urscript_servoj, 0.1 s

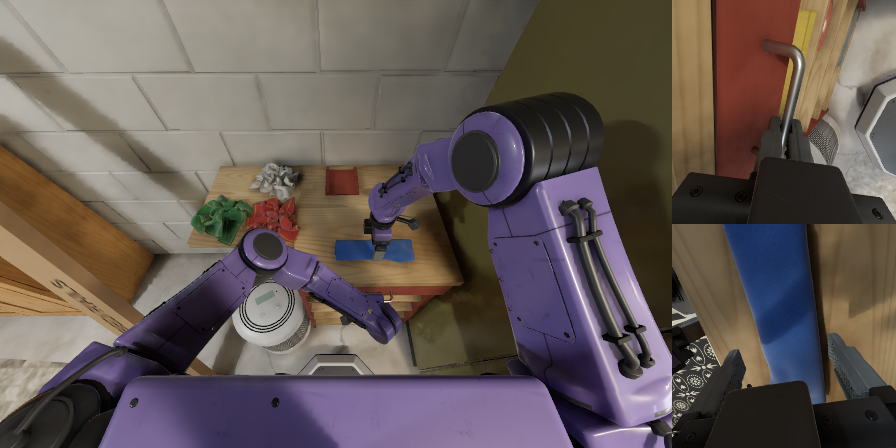R joints 129 -14 9 99 13 -34 -69, 490 -126 911, 0 0 -100, 100 0 0, 92. L joints 72 -15 51 86 -113 -85 61, 351 -114 766, 50 0 -87, -87 -1 -50, 10. Torso joints 826. Base. Head 0 54. Camera 124 0 1532, 58 0 -81, 0 -100 0
servoj([2.2595, -0.2461, 0.1532, 1.7211, 0.2304, -0.6005, -1.1977]) # right
rq_move(6) # right
servoj([1.2625, -0.2578, 0.8938, 1.5087, -1.9707, -1.4752, 1.0659]) # left
rq_move(228) # left
set_torso([0.826])
set_base([0.000, 0.000, 0.0000])
set_head([-0.0013, 0.9486])

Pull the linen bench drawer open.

servoj([2.2591, -0.2480, 0.1534, 1.7226, 0.2300, -0.5973, -1.1974]) # right
servoj([1.2278, -0.2443, 0.9100, 1.5423, -1.9872, -1.5236, 1.0688]) # left
rq_move(238) # left
set_torso([0.827])
set_head([-0.0013, 0.9461])
